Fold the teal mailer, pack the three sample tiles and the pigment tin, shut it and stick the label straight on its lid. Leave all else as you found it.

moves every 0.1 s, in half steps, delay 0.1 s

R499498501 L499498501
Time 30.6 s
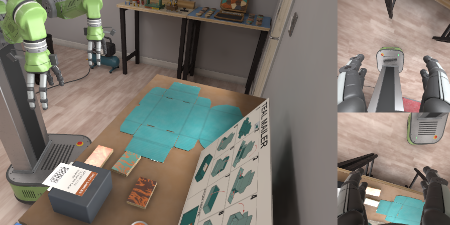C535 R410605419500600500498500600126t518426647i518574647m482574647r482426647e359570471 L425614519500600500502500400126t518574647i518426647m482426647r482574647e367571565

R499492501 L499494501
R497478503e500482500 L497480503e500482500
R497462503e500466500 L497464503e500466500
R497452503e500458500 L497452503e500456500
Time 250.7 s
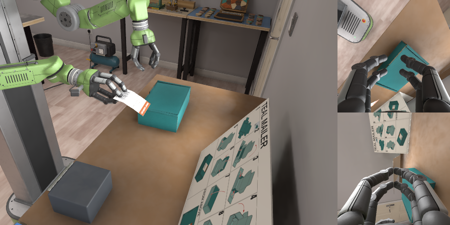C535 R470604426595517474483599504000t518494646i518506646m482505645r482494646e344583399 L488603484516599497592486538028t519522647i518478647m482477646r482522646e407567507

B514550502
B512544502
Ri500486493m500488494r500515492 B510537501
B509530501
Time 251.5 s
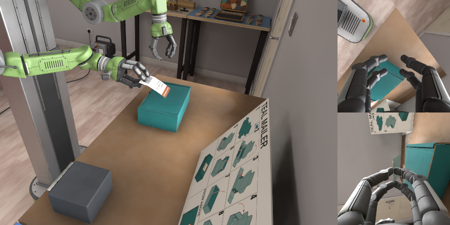C535 R486604453595517475483599504000t518494646i518506646m482506645r482494645e362583426 L503603510516599497591486538028t519522647i518478647m482477646r482522646e424567535

hold
hold
hold
hold
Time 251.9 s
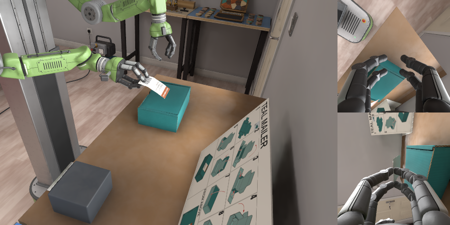C535 R486604452595517475484599505000t518494646i518506646m482506645r482494645e362583427 L503603509516599497591486538028t519522647i518478647m482477646r482522646e424567535

R526506525 L517502463501514501500
R549516545500502500500 L532502417503530503500
R556526547 L541502396504536504500
R545534538500502503500 L542504394504536504500
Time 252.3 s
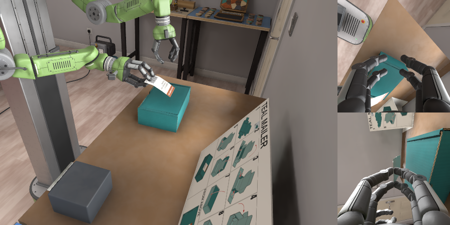C535 R492607458595516474484599504000t518494646i518506646m482506645r482494645e368585430 L507603498514599497596487525028t519522647i518478647m482477646r482522646e430566532

R527536524501500504500 L542504397504536502500
R511532512503500506500 L539502397504536502500
R501522501504500513500 L536500397503536503500
R499510499507500523500 L535500398503536503500
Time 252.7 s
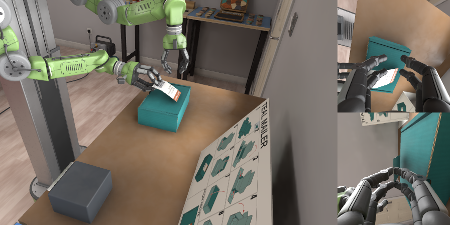C535 R498614463594520473481598505000t518494646i518506646m482506645r482494645e377588435 L517605476510600498600490499029t519522647i518478647m482477646r482522646e445561520

R500502497508500530500 L531504412501536501500
R503498500508500530500 L526514430501534501500
R501498501508498530500 L520546447500522500500
R500498503509498527500 L510574461
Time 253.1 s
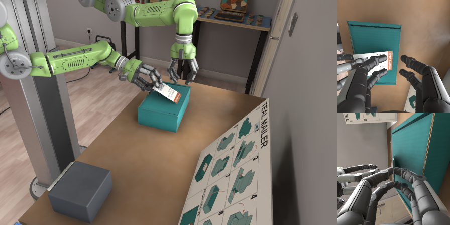C535 R498616462588540475461591511000t518494646i518506646m482506645r482494645e378587437 L523607459506600499596494474029t519522647i518478647m482477646r482522646e457554507

R500496503505500517500 L501572480
L497554494
L496536501
L497526503
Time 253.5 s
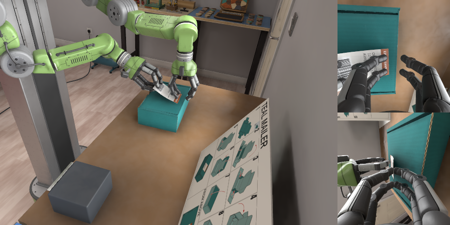C535 R499616462583550476452586513000t518494646i518506646m482506646r482494645e380586438 L524621455507600499596493473029t519522647i518478647m482477646r482522646e459557503

L497520503
Rm500487494r500514493 L497524503m500499501
Li500498502
L497522506i500496502m500497503
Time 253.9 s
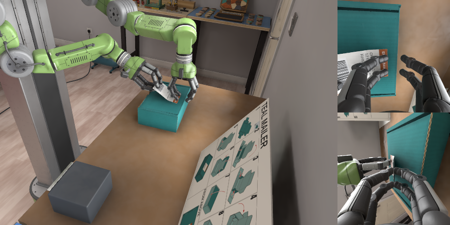C535 R498616462583550476452586513000t518494646i518506646m482506646r482494645e380586439 L524623455507600498596492473026t519522647i518481645m482480644r482522646e459558503

Li500495503
Li500493503m500494504
Rt500508496i500489495m500490496r500510495 Li500493504m500493504
Rt500503499i500496499m500497499r500504499 L496520504501500501500i500491504m500491504
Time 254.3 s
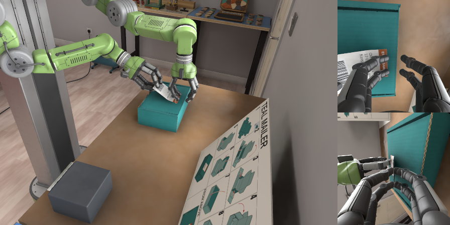C535 R498615462583550476452587514000t518494646i518506646m482506646r482494645e380586439 L525623455507600498596492473025t519522647i518482645m482483645r482522646e460558503

Rt500499500i500501500m500501500r500499500 Li500491504m500490504
Rt500499500i500501500m500501500r500499500 L494522505i500490504m500489504
Rt500498500i500502500m500502500r500498500 Li500490504m500488504
R500500500t500497500i500503500m500502500r500498500 Li500489504
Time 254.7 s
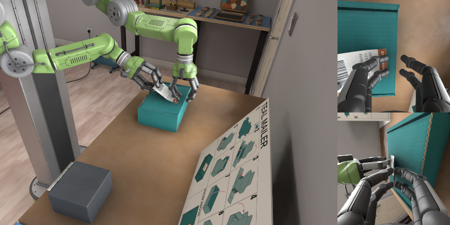C535 R498615462583550476452587513000t518493646i518507646m482508646r482493646e380586439 L525622454507600498596493473026t519522647i518481646m482482646r482522646e460558503

Rt500494500i500506500m500506500r500494500 Li500489504m500487503
Rt500489500i500514500m500511500r500488500 Li500489504m500487503
Rt500484500i500521499m500516500r500483500 Li500488504m500486503
Ri500521499 Lm500486503
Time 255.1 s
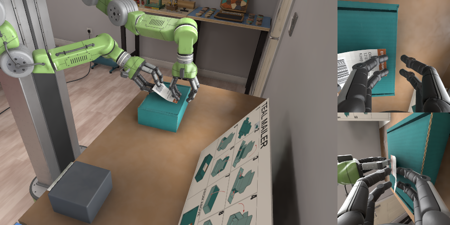C535 R498616462583550476452587513015t518484647i518516646m482515646r482485646e380586439 L525622454507600498596493473027t519522647i518479646m482480646r482522646e460558503

Ri500517499 Li500488504m500486503
Lm500486503
Li500488503m500486503
Ri500501500r500500501 Lm500486503
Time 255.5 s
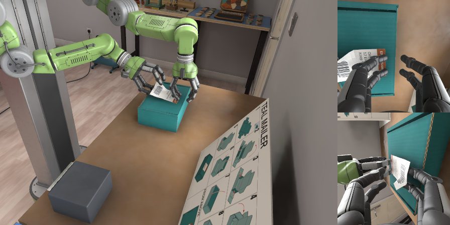C535 R499615462583550476452587513044t518474647i518534646m482526646r482474646e380586439 L525622454507600498596493473028t519522647i518478647m482478647r482522646e460557503

Ri500499500 Lm500487503
Ri500497500 Li500489503
Ri500496500 Li500489503
Ri500495501 Lm500488503
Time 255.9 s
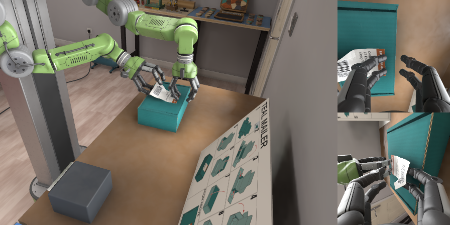C535 R498616462583550476452587513043t518474647i518533646m482526646r482474647e380586439 L525622454507600498596493473029t519522647i518477647m482476647r482522646e460557503

Ri500495501
R501500501i500495501 Li500490503m500489502
R503500500
Ri500497500
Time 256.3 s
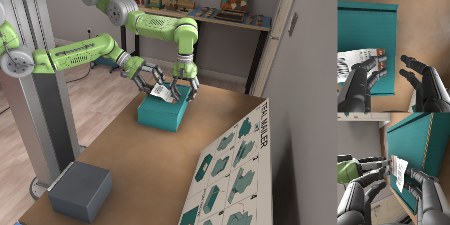C535 R498616462583550476452587514037t518474647i518527647m482526646r482474647e380586439 L525622454507600498596493473030t519522647i518477647m482476647r482522646e460557503

Ri500498500 Lm500490503
hold
hold
R494498503 Lm500491503
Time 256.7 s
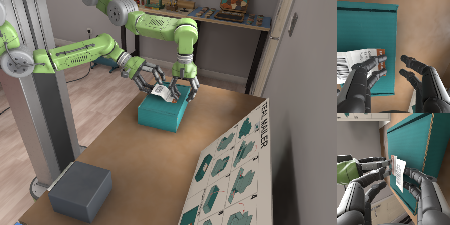C535 R499616462583550476452587514035t518474647i518525647m482526646r482474647e380586439 L525622454507600498596493473029t519522647i518477647m482476647r482522646e460557503

R488498505 Li500491503
R477498507i500501500
R466498510
R453498513 Lm500492502
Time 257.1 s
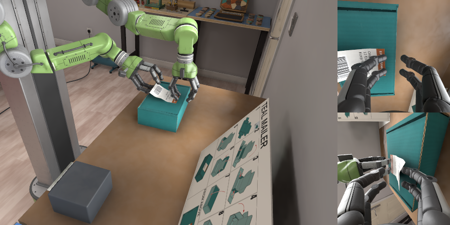C535 R495615463583550476452587514035t518474647i518525647m482526646r482474647e379586438 L525622454507600498596493473030t519522647i518477647m482476647r482522646e460557503

R445500517
R444502518
R447504516 Lm500493502
R466504510
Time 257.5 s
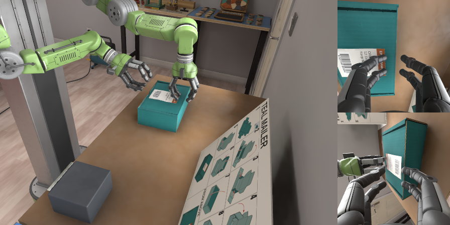C535 R483615467583550476452587514036t518474647i518526647m482526646r482474647e374585432 L525622454507600498596493473029t519522647i518477647m482476647r482522646e460557503

hold
Li500491502
Lm500493502
R501500501 Lm500494502
hold
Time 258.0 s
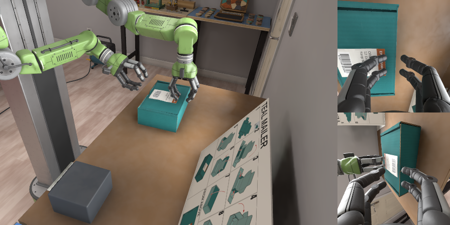C535 R481615467583550476452587513036t518474647i518526647m482526646r482474647e373584429 L525622454507600498596493473029t519522647i518477646m482476646r482522646e460557503

Lm500494503
R501502501 Li500492503
hold
R501500501
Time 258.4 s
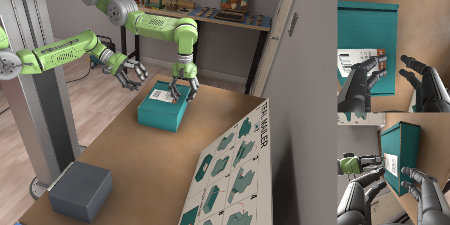C535 R481616468583550476452587513036t518474647i518526647m482526646r482474647e373584429 L525622454507600498596493473029t519522647i518477646m482477647r482522646e460557503

Li500491503m500494503
hold
R495510491500500497500t500505500i500495500m500496501r500506500
R484528474497500494500
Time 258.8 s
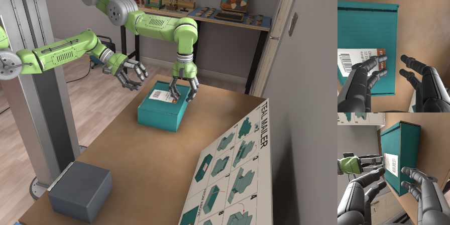C535 R481616468583550476452587514036t518474647i518526647m482525646r482474647e373584429 L525622454507600498596493473029t519522647i518478647m482477647r482522646e460557503

R484546471497500494500t500505500i500495500m500496500r500506500 Lm500495502
R499560482t500505500i500495500m500494500r500505500
R513564494t500503499i500494498m500494498r500506498 L493524507
R519560497t500513495i500480492m500479492r500520492 L493522507
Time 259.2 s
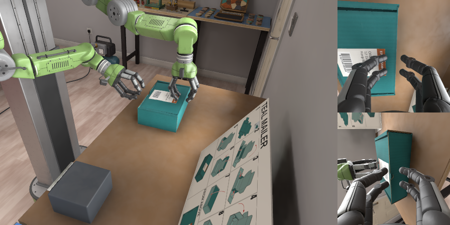C535 R479626463585547476455588513023t518481646i518519647m482520647r482481647e370584427 L525622454507600498596493472028t519522647i518478647m482477647r482522646e460557503

R519546497t500502500i500497499m500497499r500504499 L488518508
R517528495t500510497i500487495m500486495r500514495 L480516510
R510514496t500495503i500509504m500509504r500490504 L471516513i500490502
R503504500m500507503 L467516514i500489502
